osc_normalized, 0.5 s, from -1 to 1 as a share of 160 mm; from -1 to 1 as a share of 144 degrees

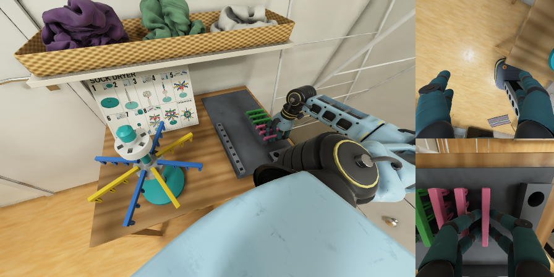R 229 -529 49, 2 6 -100, -94 34 0, 9, tips 18 -11 132, 19 14 131, -19 13 132, -19 -12 131. L 353 378 237, 0 0 -100, 0 -100 0, 112, tips 19 66 131, 19 -66 131, -19 -66 131, -19 66 131. Base. Head -38 54. Camera 109 -45 572, 46 -36 -81, -62 -79 0

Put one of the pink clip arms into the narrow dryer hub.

[0.037, 0.090, 0.286, -0.002, -0.003, 0.063, 1.00, 0.000, 0.100, -0.054, 0.000, -0.148, -0.088, 0.000, -0.175, -0.094, 0.000, 0.152, -0.089, 0.000, 0.000, 0.000, 0.000, 0.000, 0.000, -1.00, 0.000, 0.000, 0.000, 0.000, 0.000, 0.000, 0.000, 0.000, 0.000, 0.000, 0.000, 0.000, 0.000, 0.000, 0.000, 0.000, 0.000]
